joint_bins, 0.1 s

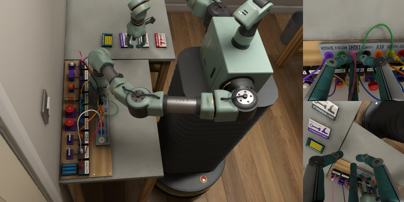R joints 90 60 -89 131 -126 111 125, 373 -268 181, 0 0 -100, 0 100 0, 30, tips 0 -37 147, 14 8 147, -14 8 147. L joints 78 -5 -91 59 -135 104 153, 542 -76 63, 1 5 -100, -50 86 4, 8, tips 0 16 146, 7 -6 145, -8 -7 144. Torso joints 388. Base. Camera 534 718 1297, -16 -51 -85, -99 10 12

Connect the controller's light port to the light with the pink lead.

128 128 128 128 128 128 128 54 128 128 128 128 128 128 128 128 128 128 128 128 128 128 128 128 30 128 129 128 130 127 128 128 128 128 128 128 128 128
